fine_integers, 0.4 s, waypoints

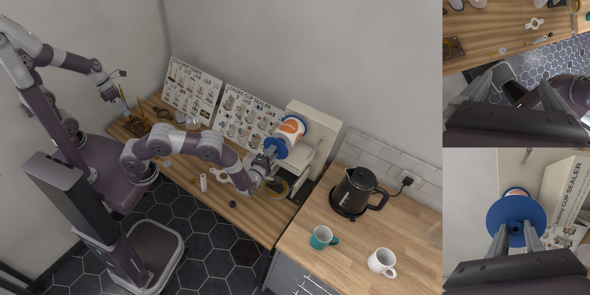R 410 -623 345, 99 -15 0, -4 -25 -97, 32. L 278 45 438, 6 -43 -90, -62 -73 30, 94. Base. Camera -413 -777 1352, 57 28 -77, 44 -90 -1
41017,-62282,34491,-13396,12074,-14996,3250,27837,4522,43774,25844,-8731,2826,9400,0,0,0

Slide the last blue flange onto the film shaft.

42563,-62658,34498,-13392,12080,-15148,1993,27918,4466,43759,25834,-8722,2822,9400,10,-5,0
